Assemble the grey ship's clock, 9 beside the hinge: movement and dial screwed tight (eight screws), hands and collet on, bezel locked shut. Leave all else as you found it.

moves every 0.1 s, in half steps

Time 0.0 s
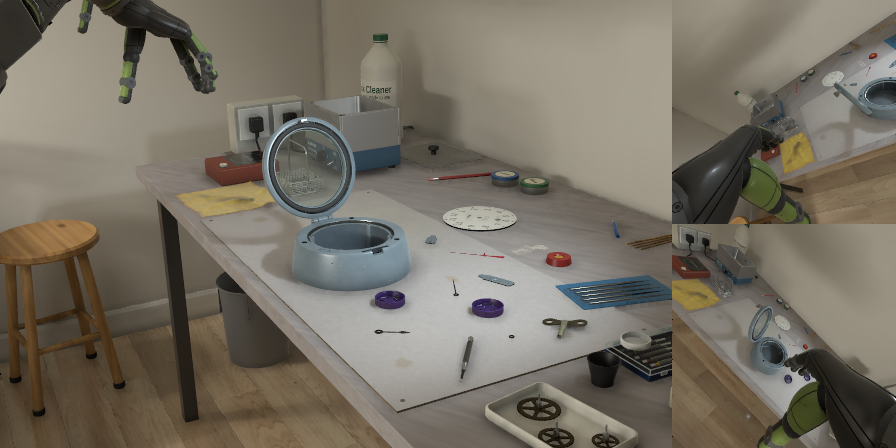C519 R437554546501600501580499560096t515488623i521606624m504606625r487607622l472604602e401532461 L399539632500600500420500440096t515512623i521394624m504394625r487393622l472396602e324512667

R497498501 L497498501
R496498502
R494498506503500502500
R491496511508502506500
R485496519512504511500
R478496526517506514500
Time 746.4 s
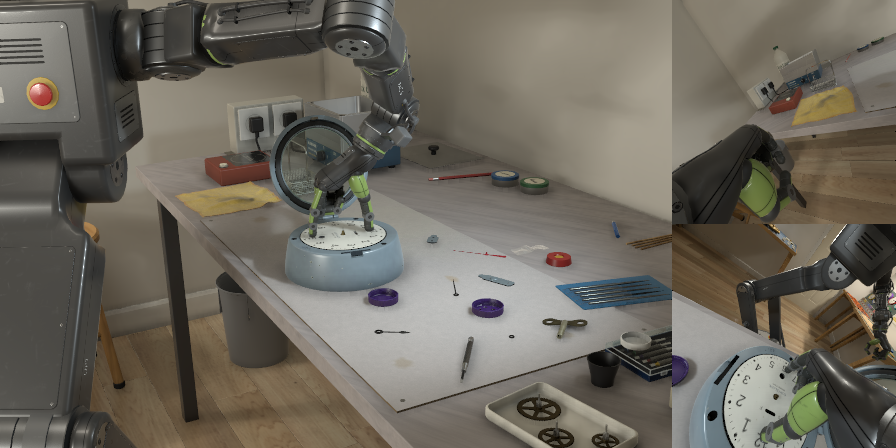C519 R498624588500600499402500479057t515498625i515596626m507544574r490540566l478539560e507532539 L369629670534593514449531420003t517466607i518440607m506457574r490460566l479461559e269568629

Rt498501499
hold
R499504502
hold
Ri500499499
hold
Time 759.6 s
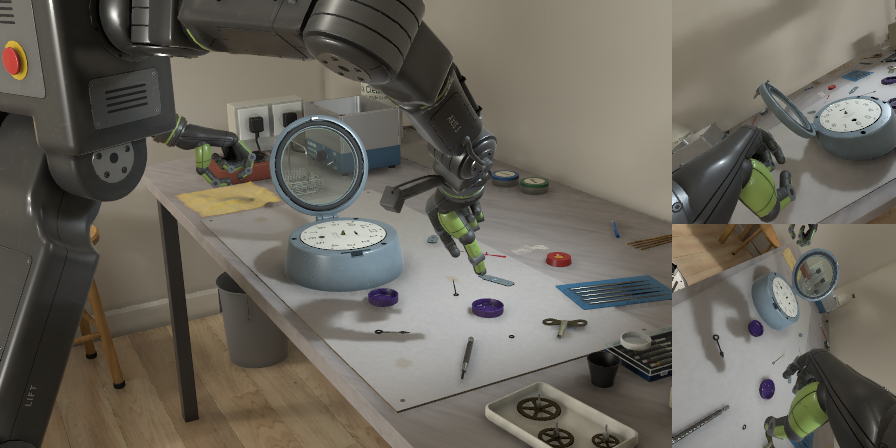C519 R542613522537592510470502595040t515509625i515584626m506544575r490540566l478539560e506524441 L451611617536593492413531463003t517466607i518440607m506457574r490460566l479461559e344550639

R507508519502514489500e516498516
R503510514501514491500e516498516
R503508517503514492500
R502508516502512494500
R503508514500512493500
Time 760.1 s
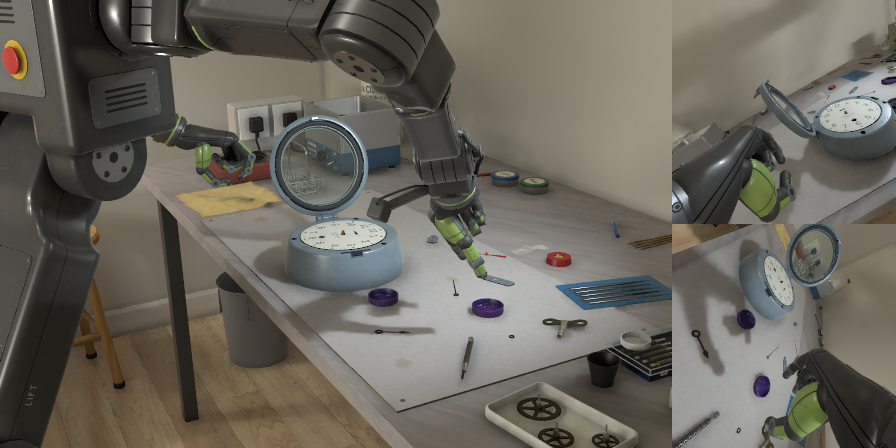C519 R544616527544590506481503598040t515509625i515584626m506544575r490540566l478539560e509525444 L451611617536593492413531463003t517466607i518440607m506457574r490460566l479461559e344549639

R502510511498512492500
R502510511499512490500e506518509
R504510512499514490500e510512514
R506514513501516488500e524502528
R508516517500520486500
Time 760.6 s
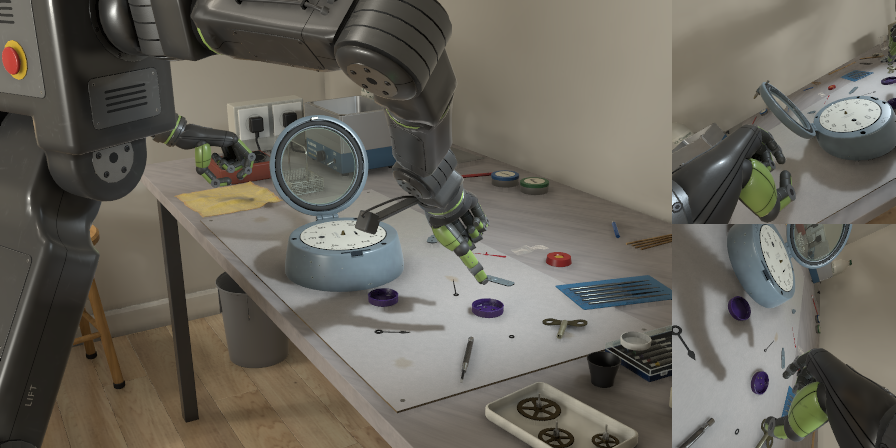C519 R546620530553585499495504600040t515509625i515584626m506544575r490540566l478539560e513529448 L451611617536593493413531463003t517466607i518440607m506457574r490460566l479461559e344549639

R506518521500522486500
R509518526501524484500
R508524527501528481500
R509526530500530478500e544524599
R509528530500530478500e533538592
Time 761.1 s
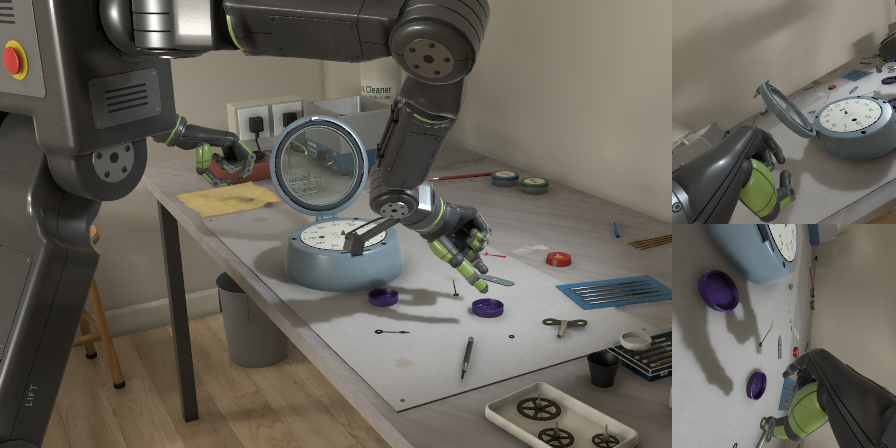C519 R550627537564575484521503598040t515509625i515584626m506544575r490540566l478539560e526529471 L451611617536593492413531463003t517466607i518440607m506457574r490460566l479461559e344550639

R507530529499530480500e522550587
R507524526501526481500e512548575
R501514513501516488500e505528539
hold
hold
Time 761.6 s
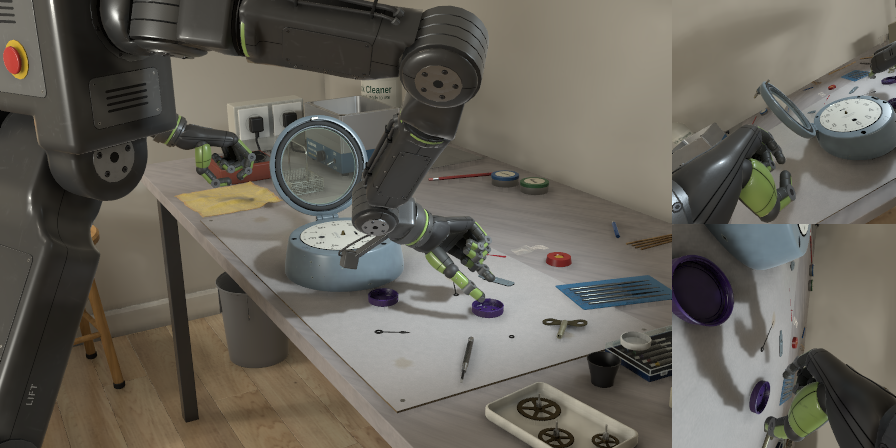C519 R551631541568568474536500593040t515509625i515584626m506544575r490540566l478539560e529539486 L451611617536593492413531463003t517466607i518440607m506457574r490460566l479461559e344549639

hold
hold
hold
hold
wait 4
R499508494
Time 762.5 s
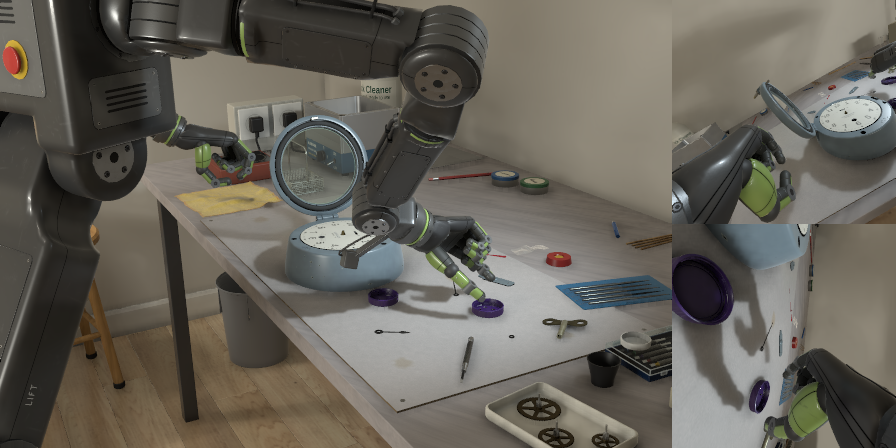C519 R551631540568568474536500593040t515509625i515584626m506544575r490540566l478539560e529538485 L451611617536593493413531463003t517466607i518440607m506457574r490460566l479461559e344549639

R498520492
R497524491e496520499
R497522491e494520494
R498512492
hold
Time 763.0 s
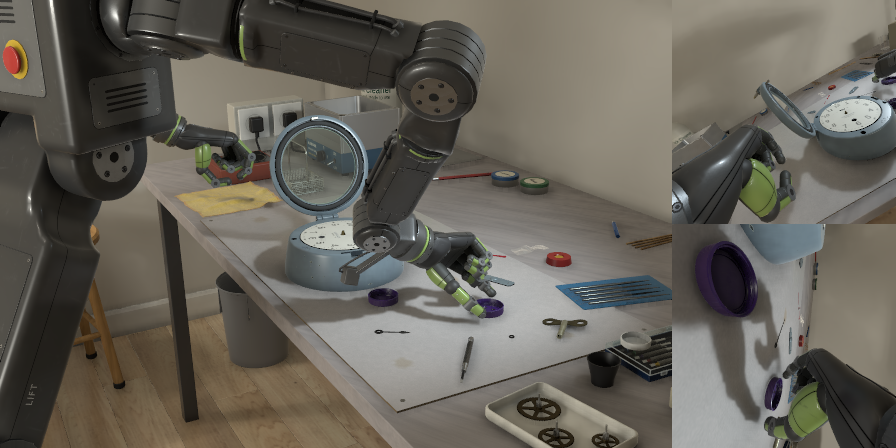C519 R551637538568568474536500593040t515509625i515584626m506544575r490540566l478539560e528542485 L451611617536593493413531463003t517466607i518440607m506457574r490460566l479461559e344549639

R497498501
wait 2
R498500499
R498502499e497510498
R498504499e496512492
R500502500e496510492
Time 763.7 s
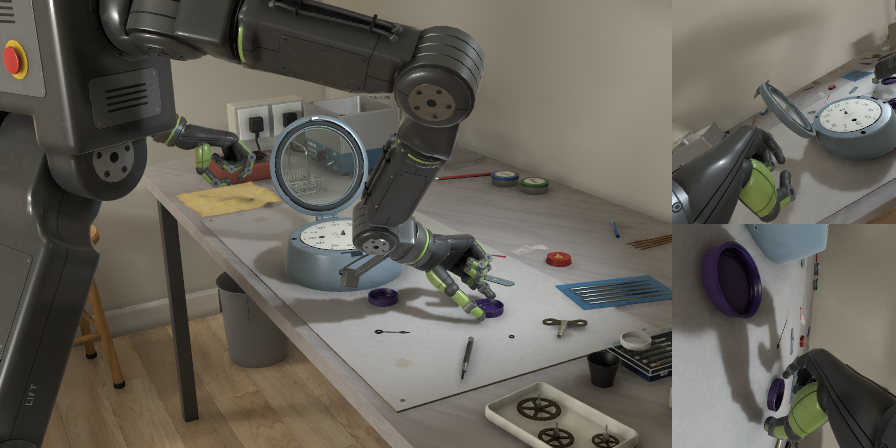C519 R551638538568568474536500593040t515509625i515584626m506544575r490540566l478539560e528544484 L451611617536593492413531463003t517466607i518440607m506457574r490460566l479461559e344549639

R500502500e496510495
R498502499e498506496
R498504499e498506496
R498502499e496508495
R497504498
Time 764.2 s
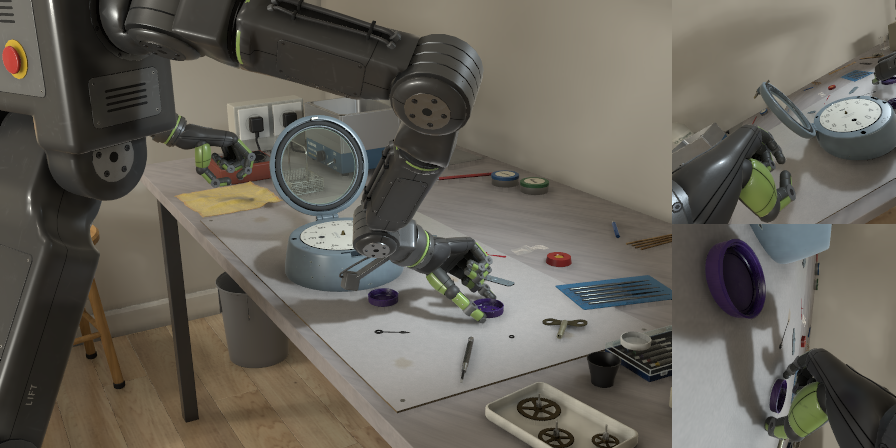C519 R551639539569568474536500593040t515509625i515584626m506544575r490540566l478539560e527546483 L451611617536593493413531463003t517466607i518440607m506457574r490460566l479461559e344549639

R498498499i500501500
hold
hold
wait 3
R498496499t501504500i501495500m500500499l501500499
Rt501510499i501489499m500500497r500500497l501500497
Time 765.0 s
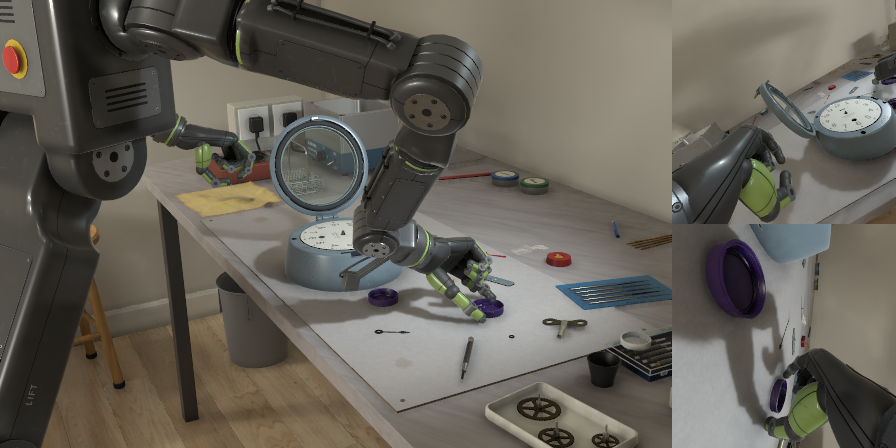C519 R551639539568568474536500593039t515510625i515584626m506544575r490540566l479539560e527546483 L451611617536593492413531463003t517466607i518440607m506457574r490460566l479461559e344549639

R498496499t500499500i500501500m500500499r500500501l501500500
Rm500500501r500500501l500500501
hold
Rt500498500
hold
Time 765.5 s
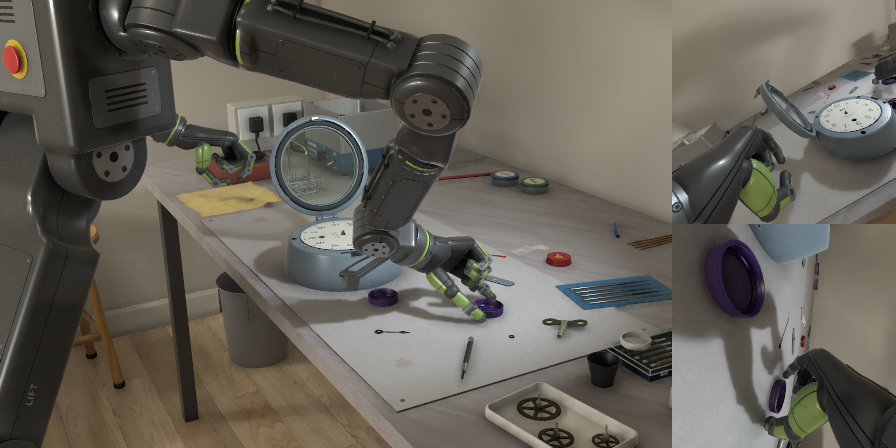C519 R551639538568568474536500593040t515509625i515584626m506544574r490540566l479539560e527546483 L451611617536593492413531463003t517466607i518440607m506457574r490460566l479461559e344549639

Rt500508500i500492500
Rt500512500i500489500
Rt500511500i500489500
Rt500508500
Rt500500499
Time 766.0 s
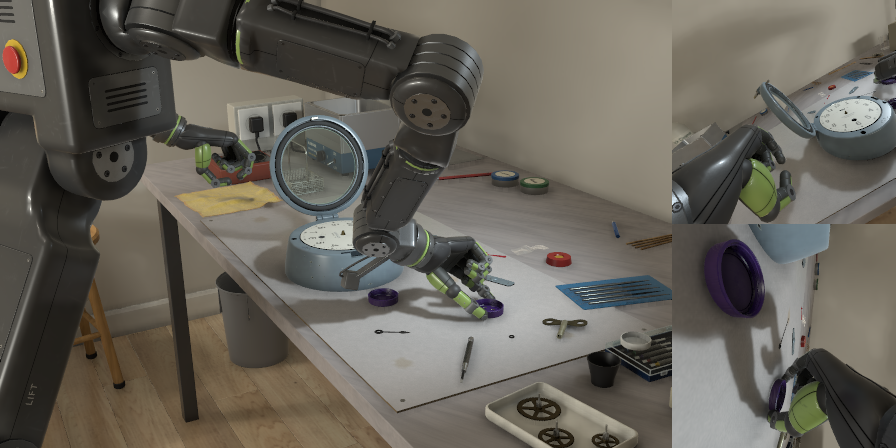C519 R551639538568568474536500593027t515518625i515576626m506544574r490540566l479539560e527546483 L451611617536593493413531463003t517466607i518440607m506457574r490460566l479461559e344549639

Rt501505498i501491498m500500497r500500498l500500498
Rt501508498i502489497r500500497l501500497
Ri501491498m500500497r500500497
Rt501512499i501490499m500500497r500500497l501501497
Rm500500497r500500497
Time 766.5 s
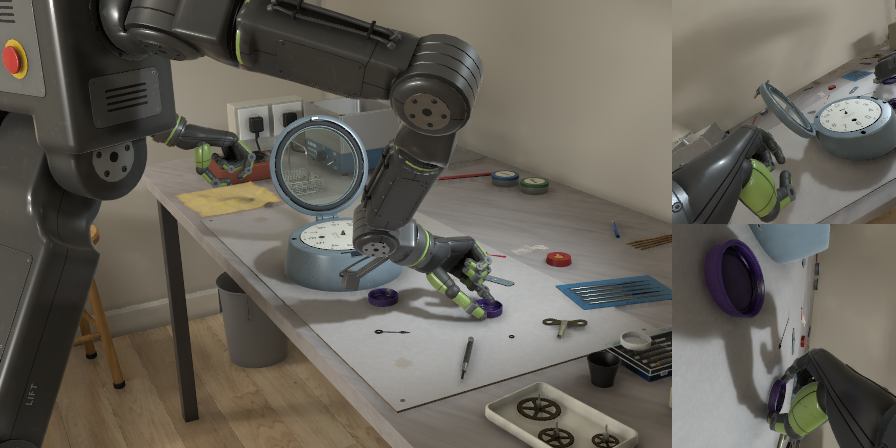C519 R551639538568568474536500593027t515517624i515574625m506544570r490540562l479539556e527546483 L451611617536593493413531463003t517466607i518440607m506457574r490460566l479461559e344549639

Rm500500497r500500497l500500498
Ri501489498m500500497r500500497l500500498
hold
Rm500500497r500501497l500501498
hold
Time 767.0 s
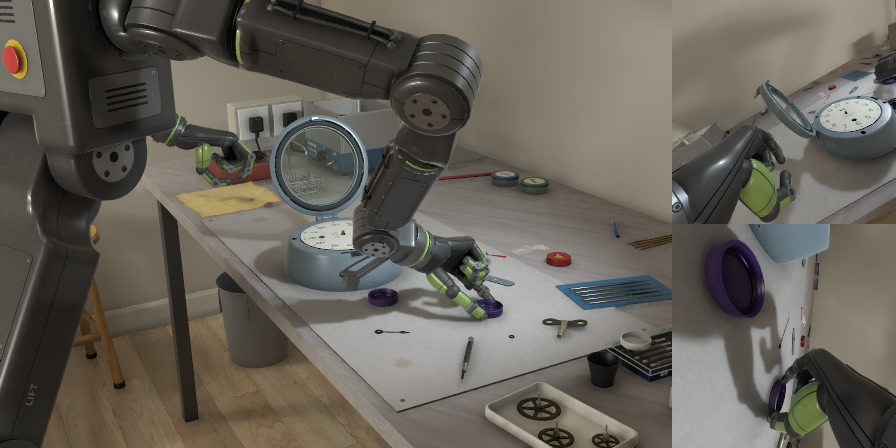C519 R551639538568568474536500593027t515517624i515574625m506544566r491540558l479540553e527546483 L451611617536593492413531463003t517466607i518440607m506457574r490460566l479461559e344549639

R498494499
R498486499t500510498m500501498r499501499l500501499
R497476501
R497470501
R497468501502502504500r500502499
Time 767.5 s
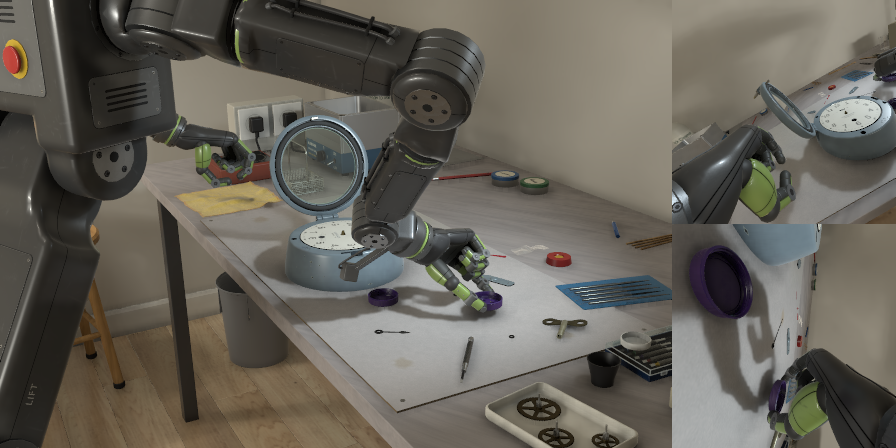C519 R551635539568568474536500593027t515517624i515574625m506545563r490542556l478542551e527544480 L451611617536593492413531463003t517466607i518440607m506457574r490460566l479461559e344549639

R494474501504506515500e503474485
R490480501509510526500
R489482502513512531500
R488484499514514529500
R487486501514514529500t501511499i501490498
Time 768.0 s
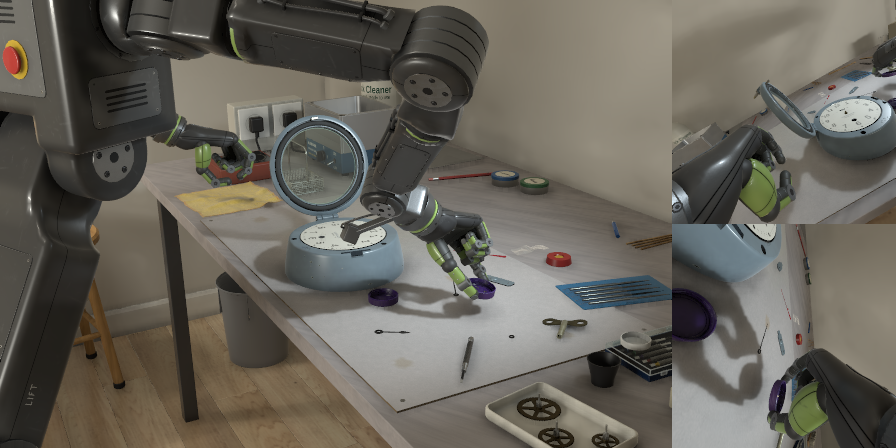C519 R548630539550583476544500590027t515517624i515574625m506545563r490543556l478542551e526537474 L451611617536593492413531463003t517466607i518440607m506457574r490460566l479461559e344549639

R488488499514512529500
R488490499517512528500
R487492498517512528500
R487494498517512528500
R488496499517512528500
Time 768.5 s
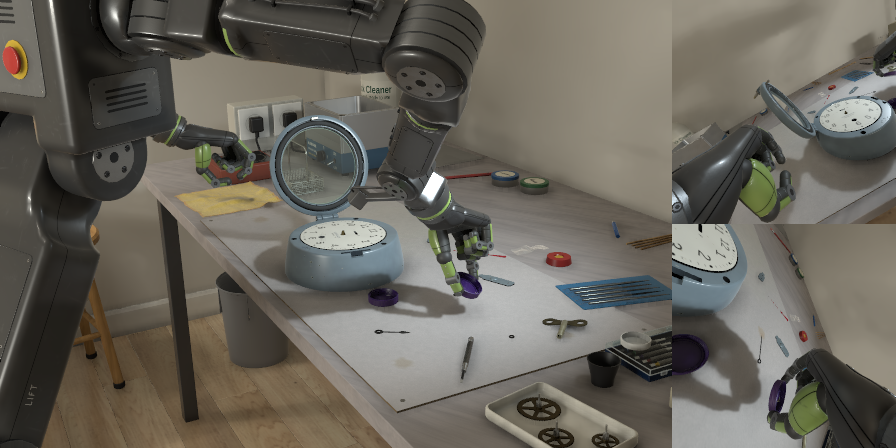C519 R544629539523596486554500584027t515517624i515573625m506545563r490543556l478542551e524533467 L451611617536593493413531463003t517466607i518440607m506457574r490460566l479461559e344549639

R488498499518512527500
R488500499518512527500
R488502497520514528500
R488504497521514526500
R488506497521512523500
